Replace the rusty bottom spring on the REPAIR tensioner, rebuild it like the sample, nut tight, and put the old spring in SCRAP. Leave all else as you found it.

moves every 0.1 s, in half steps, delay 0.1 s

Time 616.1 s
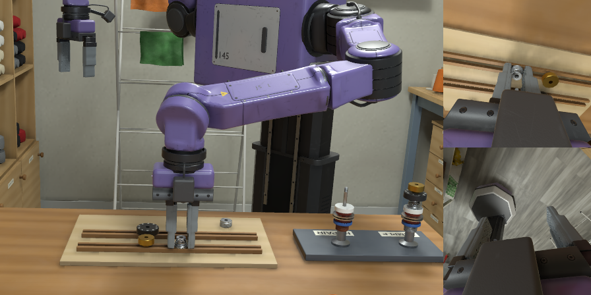C514 R412555626500600500427500569094e479450637 L487602481500600500400500493021e564530507

L500500500500500500527
hold
hold
hold
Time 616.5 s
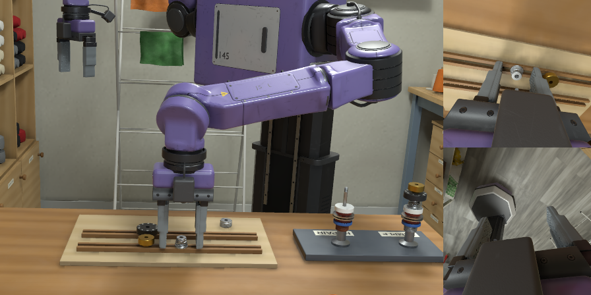C514 R413555626500600500427500569094e479450637 L487602481500600500400500493048e564530507

L500498500
hold
L500492500
L502470501
L508446502
L535430505
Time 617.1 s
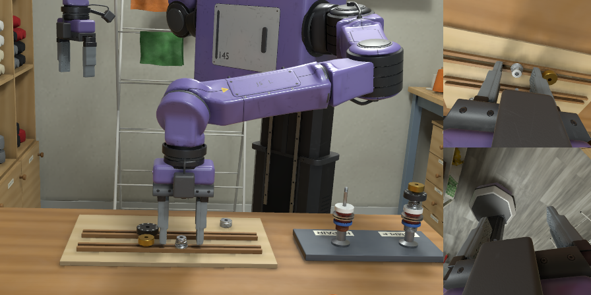C514 R412555626500600500427500569094e479450637 L487599481500600500400500493048e565529507

L568430510e580470498
L597438515e604476505
L613448518e613482514
L619454519
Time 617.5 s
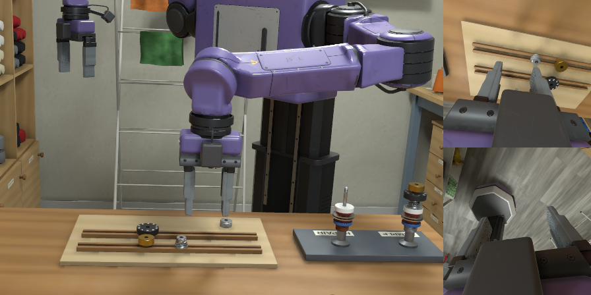C514 R412555626500600500427500569094e479450637 L499587482500600499400500493048e577524507

L619458519
L619458521
L619458521
L619458519
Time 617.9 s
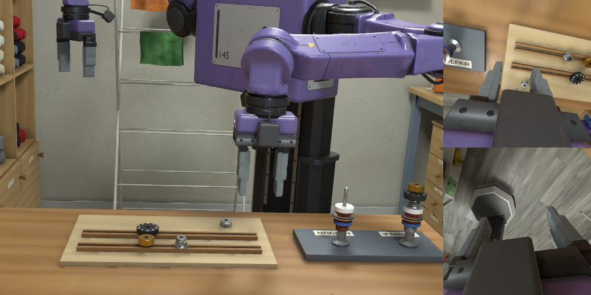C514 R412555626500600500427500569094e479450637 L520579486499600499400499493048e598520512

L619458519
L619458519
L617466520
L599500516
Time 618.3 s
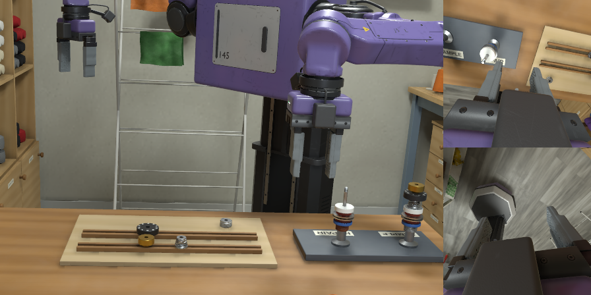C514 R413555626500600500427500569094e479450637 L542571489499600499400499493048e616517523

L575540513
L543572507
L519580502
L503570499
